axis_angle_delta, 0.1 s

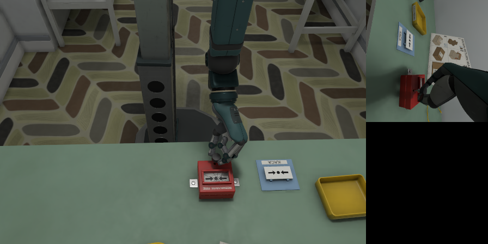R 93 -499 80, -40 -37 -84, 65 -76 2, 8, tips 15 30 124, 16 61 125, 6 44 65. Base. Camera 15 -859 701, -1 60 -80, 100 3 1

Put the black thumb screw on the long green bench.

position: 0.7 -0.7 0.9; rotation: 0.11 -0.74 -0.66 11.4; gripper: 0.0; thumb: 0.1 0.9 -0.3; index: 0.1 -1.0 -0.3; middle: 0.0 0.0 -0.1
base: 0.0 0.0 0.0
